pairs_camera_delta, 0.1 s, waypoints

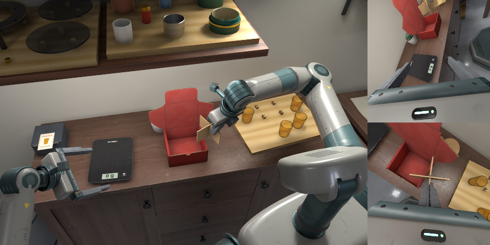R 120 32 1102, -18 46 87, 82 -41 39, 2. L -287 153 944, 46 2 89, 50 82 -27, 128. Base. Camera 961, -1 -70 -72

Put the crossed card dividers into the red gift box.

R: position x=-35 y=+7 z=-4 rotation rx=+0.2 ry=+5.6 rz=+5.6 grip=-2 | L: position x=+1 y=-1 z=+0 rotation rx=+0.1 ry=+0.0 rz=+0.0
